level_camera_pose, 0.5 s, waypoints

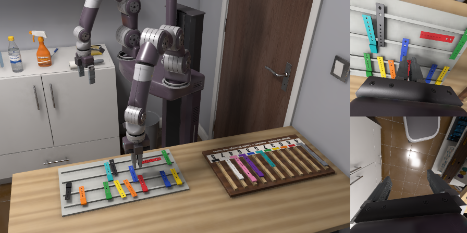R -413 772 1581, -1 100 0, 65 0 -76, 94. L -119 885 1063, 0 100 0, 95 0 32, 11. Base. Camera 950, 2 53 85, 100 -3 0
R397693645499600500565500424094 L470721516500600500595500532011 B500500500

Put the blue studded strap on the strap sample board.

L466724515499600500595501532011
